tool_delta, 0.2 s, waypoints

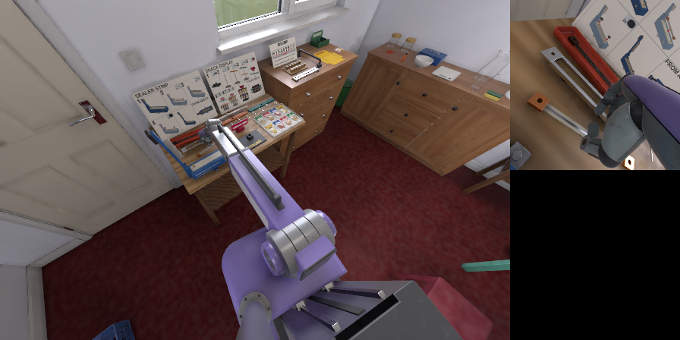R -296 790 709, 0 100 0, -74 0 67, 1, tips 18 33 104, 19 63 104, 6 36 87, -8 32 79, -18 32 70. Base. Camera 831, 0 84 55, 100 0 0

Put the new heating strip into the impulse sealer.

R500500514500500500501t500501500i500500500m500500499r500500500l501500500 B500500500
